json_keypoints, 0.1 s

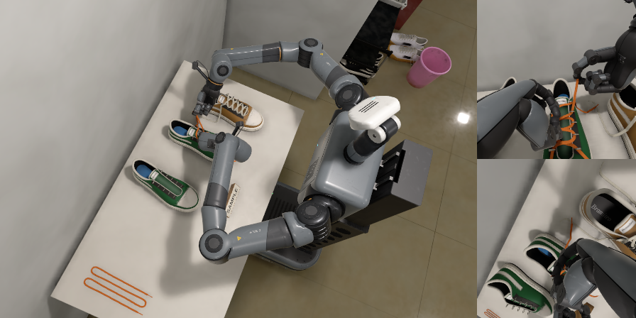R 593 -55 158, 8 96 -27, 5 -28 -96, 0, tips 17 40 107, 24 49 108, 6 45 64, -14 43 56. L 513 -11 126, 16 -43 -89, -95 -31 -3, 0, tips 16 -39 107, 24 -50 109, 6 -44 68, -13 -41 61. Base. Camera 324 526 1452, 3 -35 -93, -92 -38 11
{"right": {"points": [583.9, -170.2, 190.2, 592.5, -52.3, 167.2, 593.4, -57.8, 148.0], "thumb": [16.9, 40.2, 107.3], "index": [24.1, 49.4, 108.4], "middle": [5.6, 44.9, 63.6], "ring": [-13.5, 42.6, 56.4]}, "left": {"points": [493.1, 41.4, 232.6, 503.4, -13.8, 126.1, 522.4, -7.6, 126.6], "thumb": [16.5, -39.5, 107.2], "index": [24.2, -50.4, 108.6], "middle": [5.6, -43.9, 68.3], "ring": [-13.3, -41.5, 60.9]}, "base": [0.0, 0.0, 0.000]}

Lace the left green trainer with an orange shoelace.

{"right": {"points": [600.7, -164.4, 192.8, 592.0, -45.1, 178.7, 597.2, -48.7, 159.7], "thumb": [17.9, 44.4, 105.4], "index": [24.2, 45.2, 105.7], "middle": [5.6, 45.0, 63.6], "ring": [-13.4, 42.6, 56.4]}, "left": {"points": [493.0, 41.4, 232.5, 503.4, -13.8, 125.9, 522.4, -7.7, 126.5], "thumb": [17.8, -41.1, 106.4], "index": [24.2, -49.0, 107.7], "middle": [5.6, -44.1, 67.7], "ring": [-13.4, -41.6, 60.8]}, "base": [-0.1, 0.0, 0.000]}
